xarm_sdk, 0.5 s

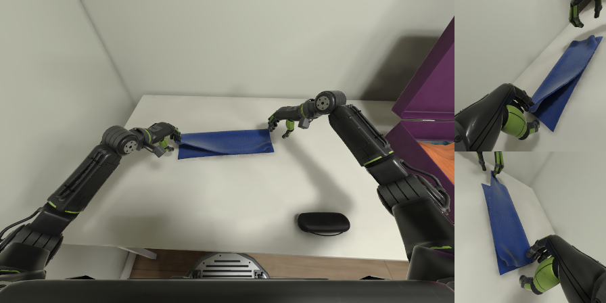R 584 -205 91, 4 3 -100, 67 74 5, 41, tips 15 19 124, 21 74 125, 4 75 125, -13 75 121, -27 77 109. L 528 206 81, 22 -11 -97, -88 41 -24, 27, tips 15 -26 125, 21 -68 126, 4 -68 125, -13 -68 122, -28 -70 109. Base. Head 0 52. Camera 98 0 585, 62 0 -79, 0 -100 0
right.set_servo_cartesian([583.7, -204.7, 91.0, 177.2, 0.7, 138.2])
right.set_gripper_position(360)
right.move_thumb(15.1, 18.7, 124.4)
right.move_index(21.1, 74.4, 125.2)
right.move_middle(3.8, 74.5, 125.1)
right.move_ring(-12.7, 75.0, 121.4)
right.move_little(-27.4, 77.2, 109.4)
left.set_servo_cartesian([527.6, 205.6, 81.1, -166.0, -0.5, -114.9])
left.set_gripper_position(235)
left.move_thumb(15.1, -26.3, 124.6)
left.move_index(21.0, -67.8, 126.1)
left.move_middle(3.9, -67.8, 125.1)
left.move_ring(-12.6, -67.6, 122.0)
left.move_little(-27.7, -69.9, 109.1)
base.move(0.0, 0.0, 0.0)
head.move(0.1, 51.9)

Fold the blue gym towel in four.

right.set_servo_cartesian([583.6, -204.7, 91.1, 177.2, 0.7, 138.2])
right.set_gripper_position(359)
right.move_thumb(15.3, 18.8, 124.4)
right.move_index(21.3, 75.1, 125.4)
right.move_middle(3.8, 74.9, 124.9)
right.move_little(-27.8, 76.4, 108.9)
left.set_servo_cartesian([514.4, 203.3, 53.3, -168.3, -0.6, -114.9])
left.set_gripper_position(231)
left.move_thumb(14.9, -25.7, 124.4)
left.move_index(20.8, -67.0, 125.4)
left.move_middle(4.0, -67.9, 125.1)
left.move_ring(-12.6, -67.7, 122.0)
left.move_little(-27.7, -69.4, 109.1)
head.move(-0.1, 52.0)
